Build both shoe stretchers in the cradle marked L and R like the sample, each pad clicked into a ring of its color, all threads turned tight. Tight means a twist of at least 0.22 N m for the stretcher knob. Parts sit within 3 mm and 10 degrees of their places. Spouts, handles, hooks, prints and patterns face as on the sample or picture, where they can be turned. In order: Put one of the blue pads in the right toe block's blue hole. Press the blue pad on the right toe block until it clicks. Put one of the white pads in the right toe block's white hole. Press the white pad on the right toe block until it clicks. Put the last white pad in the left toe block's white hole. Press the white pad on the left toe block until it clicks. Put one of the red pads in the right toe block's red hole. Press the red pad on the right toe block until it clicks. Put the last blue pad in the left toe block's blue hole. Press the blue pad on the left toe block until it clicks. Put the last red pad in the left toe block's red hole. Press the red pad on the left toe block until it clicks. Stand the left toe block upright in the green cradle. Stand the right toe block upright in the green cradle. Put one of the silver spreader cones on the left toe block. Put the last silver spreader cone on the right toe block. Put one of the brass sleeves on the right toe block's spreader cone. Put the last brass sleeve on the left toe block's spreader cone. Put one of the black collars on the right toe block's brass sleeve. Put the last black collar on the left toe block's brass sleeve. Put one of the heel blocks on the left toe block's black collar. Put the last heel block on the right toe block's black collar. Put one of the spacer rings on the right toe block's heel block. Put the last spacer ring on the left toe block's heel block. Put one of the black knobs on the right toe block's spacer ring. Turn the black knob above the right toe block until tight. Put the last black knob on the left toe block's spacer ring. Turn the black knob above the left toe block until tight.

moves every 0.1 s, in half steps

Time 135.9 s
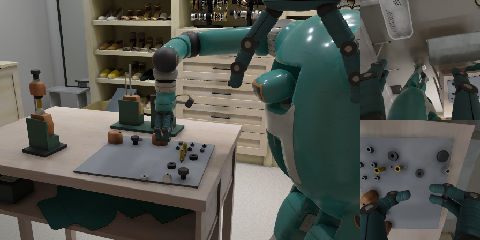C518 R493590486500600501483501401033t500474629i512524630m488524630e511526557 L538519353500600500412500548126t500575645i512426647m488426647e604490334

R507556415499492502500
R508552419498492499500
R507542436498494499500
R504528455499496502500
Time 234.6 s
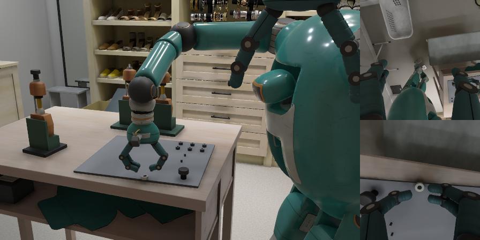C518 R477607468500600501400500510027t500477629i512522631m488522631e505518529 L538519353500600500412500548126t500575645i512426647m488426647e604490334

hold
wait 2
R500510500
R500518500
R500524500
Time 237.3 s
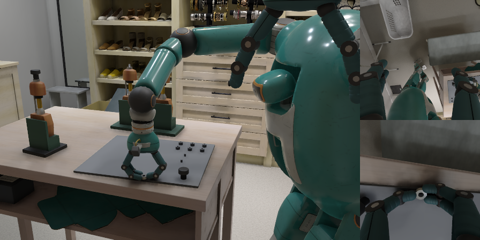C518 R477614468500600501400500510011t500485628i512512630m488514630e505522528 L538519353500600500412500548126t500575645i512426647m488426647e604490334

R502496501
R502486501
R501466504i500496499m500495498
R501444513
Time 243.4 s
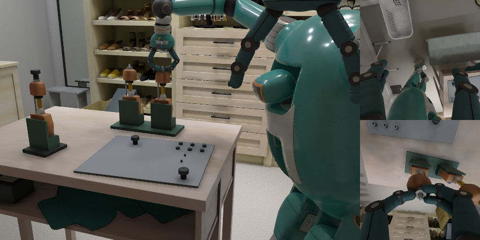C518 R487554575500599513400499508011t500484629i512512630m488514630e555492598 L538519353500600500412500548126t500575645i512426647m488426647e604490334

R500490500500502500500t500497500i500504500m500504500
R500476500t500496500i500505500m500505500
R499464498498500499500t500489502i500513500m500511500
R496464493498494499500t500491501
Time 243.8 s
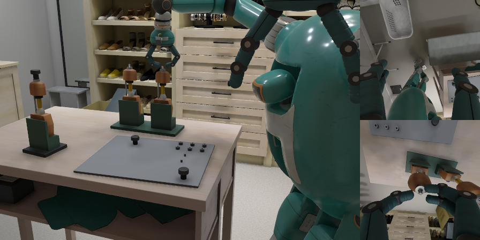C518 R486549575500599513400499508023t500479630i512518630m488520631e555491597 L538519353500600500412500548126t500575645i512426647m488426647e604490334

R487482473499484498500
R475506454499476498500
R468532443497472497500t500500499
R465548439497468497500
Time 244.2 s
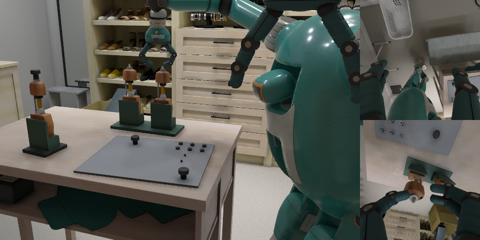C518 R482550566500599511400501492036t500472630i512526630m488526631e548491594 L538519353500600500412500548126t500575645i512426647m488426647e604490334

R467558437497464497500
R467562439497464497500e449512467
R466566441497464497500e451512466
R468568442496462499500
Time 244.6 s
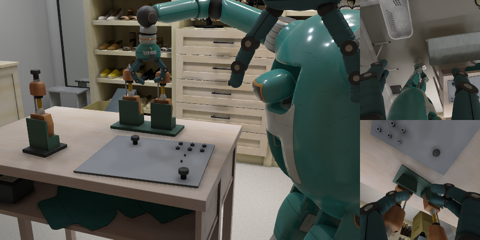C518 R474564553500600508406503465036t500473629i512526630m488526631e536494587 L539519353500600500412500548126t500575645i512426647m488426647e604490334

R470574444494462498500
R471572446494464498500
R474576449496464499500
R475578454496464499500
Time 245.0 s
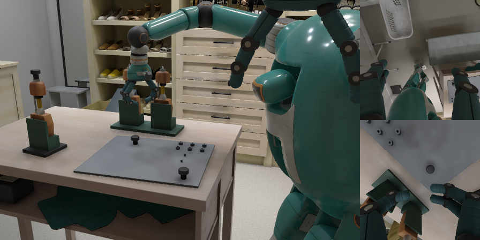C518 R467580541500600505420503440036t500473629i512526630m488526631e526502579 L538519353500600500412500548126t500575645i512426647m488426647e604490334

R478580461496464501500
R482580468496466501500
R489566480496474501500e481532478
R494546490498482501500
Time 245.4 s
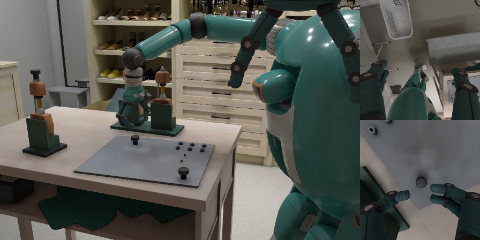C518 R463597534500600502438502422036t500473629i512526630m488526631e520511573 L538519353500600500412500548126t500575645i512426647m488426647e604490334

R499526498500488500500
R500516500500494500500
R500504500
hold
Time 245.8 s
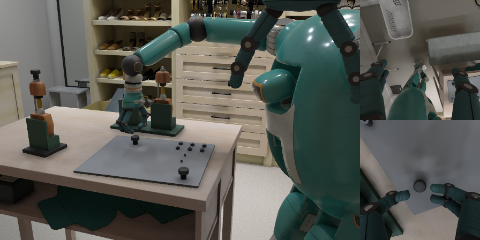C518 R463601533500600502442501418036t500473629i512526630m488526631e519513572 L538519353500600500412500548126t500575645i512426647m488426647e604490334

R500500500
hold
hold
hold
R500510500
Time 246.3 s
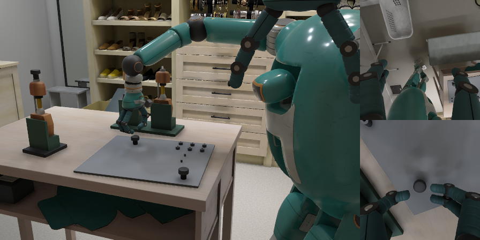C518 R463601533500600501442501418036t500473629i512526630m488526631e519513572 L538519353500600500412500548126t500575645i512426647m488426647e604490334

R499522502
R499532502501500498500
R500534500
R501528498
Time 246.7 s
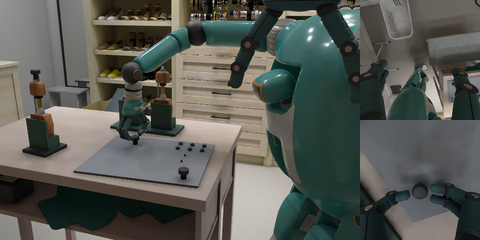C518 R463608533501600502442502418036t500473629i512526630m488526631e518517571 L538519353500600500412500548126t500575645i512426647m488426647e604490334

R500518500
hold
R502502501
hold
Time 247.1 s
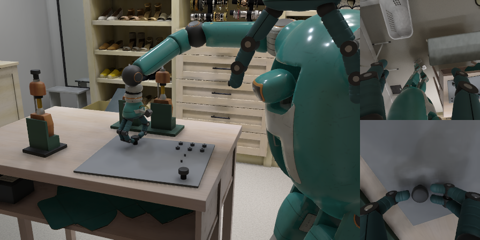C518 R463610533501600502442502418036t500473629i512526630m488526631e518518571 L538519353500600500412500548126t500575645i512426647m488426647e604490334

hold
Rt500505500i500496500m500496500
Ri500495500m500495500
Rt500505500m500495500
Ri500495500m500495500
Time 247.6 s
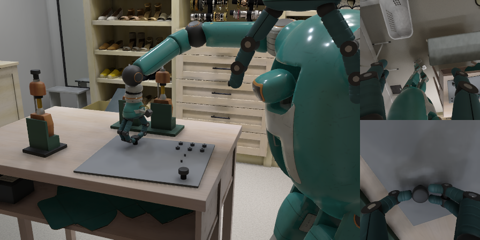C518 R463610533501600502442502418027t500478629i512522630m488522630e518518571 L538519353500600500412500548126t500575645i512426647m488426647e604490334

Ri500495500m500495500
Rt500502500i500495500m500495500
Rt500498500i500495500m500501500
Rt500500499i500499499m500499499
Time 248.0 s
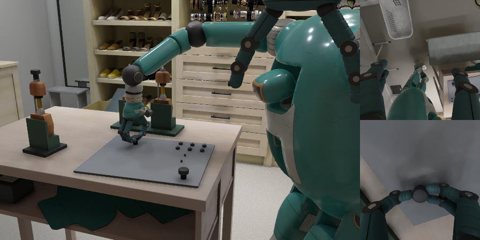C518 R463610533501600502442502418023t500478630i512518631m488519631e518518571 L538519353500600500412500548126t500575645i512426647m488426647e604490334

Rt500505497i500497498m500496498
Rt500507497i500497498m500494498
Rt500505498i500497499m500496499
Rt500505498i500497498m500496498
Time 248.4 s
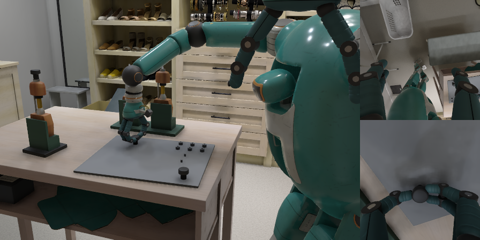C518 R463610533501600502442502418021t500479629i512517630m488518630e518518571 L538519353500600500412500548126t500575645i512426647m488426647e604490334

Ri500496498
Rt500507498i500494498m500494498
hold
R498498499t500507497m500493498
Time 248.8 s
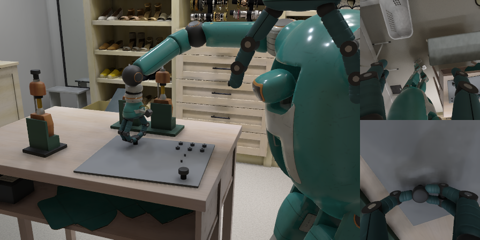C518 R463610533501600502442502418021t500480629i512517630m488518630e518518571 L538519353500600500412500548126t500575645i512426647m488426647e604490334

R498490499t500507497i500494498m500493497
R498478499498500501500t500508497
R498456506498492501500m500493497
R496436514500480500500t500508496i500493497
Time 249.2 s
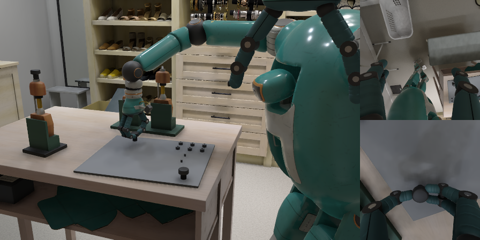C518 R463604534500600501444501417020t500480629i512517630m488517630e519516572 L538519353500600500412500548126t500575645i512426647m488426647e604490334

R493424525500474500500m500492497e512458516
R490420535500470500500
R488416544500468500500
R486416550500466500500t500509496m500492496
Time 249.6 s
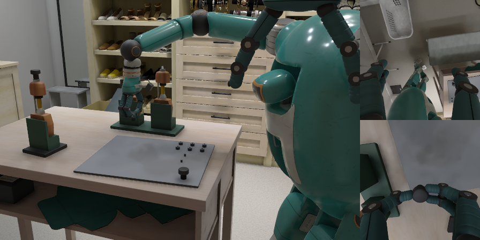C518 R461587541500600501464500407020t500480629i512517630m488517631e523507577 L538519353500600500412500548126t500575645i512426647m488426647e604490334

R485418554500466500500
R485420554501466498500
R485422556502466499500e511472505
R484424560502466501500e511472505
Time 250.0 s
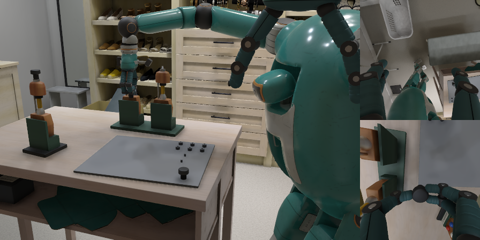C518 R458569553501600501489501401020t500480629i512517630m488517631e527501580 L538519353500600500412500548126t500575645i512426647m488426647e604490334

R483426562500466500500e510478503
R483428564500466500500e505482497
R482428568502466501500
R481436569502466501500
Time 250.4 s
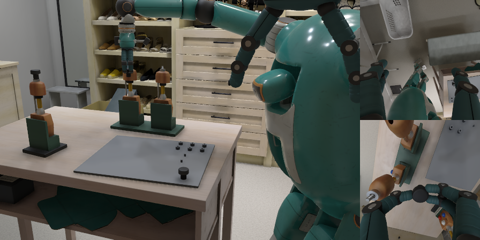C518 R454552568501600501515501401020t500480629i512517630m488517631e528497579 L539519353500600500412500548126t500575645i512426647m488426647e604490334

R481446569500466500500
R481454569502470501500
R484472560502476501500
R486490544502482501500
